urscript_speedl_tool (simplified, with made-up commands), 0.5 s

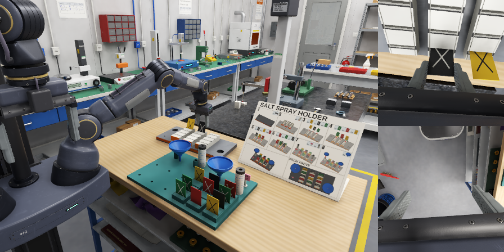R -281 220 431, 0 100 0, 65 0 76, 110. L 77 510 1244, 11 98 15, -81 0 58, 44. Base. Camera 601, 0 39 92, 100 0 0

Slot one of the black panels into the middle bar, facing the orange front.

right: speedl(in_tool([0.000, 0.000, 0.000, 0.00, 0.00, 0.00]), a=5)
right: rq_move(0)
left: speedl(in_tool([-0.001, 0.000, 0.001, 0.00, 0.00, 0.00]), a=5)
left: rq_move(122)
set_base([0.000, 0.000, 0.000])
